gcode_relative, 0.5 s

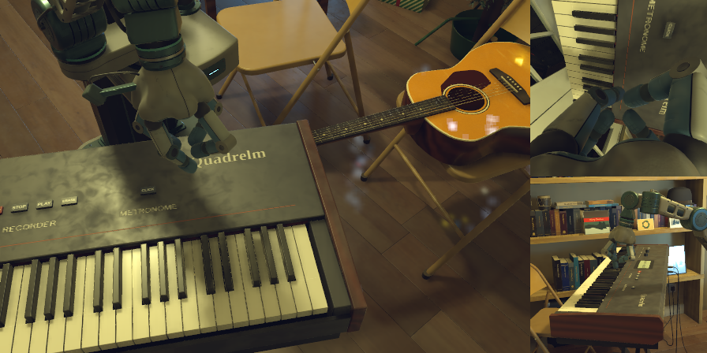R 576 -200 905, 25 -5 -97, -36 92 -14, 1, tips 0 0 158, 21 0 125, 0 21 125, -21 0 125. Camera 1031 -417 1458, -51 40 -77, 62 79 0

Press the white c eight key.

G91 G1 X107.4 Y31.2 Z-24.0 A-3.1 B-4.3 C6.2 S1.3
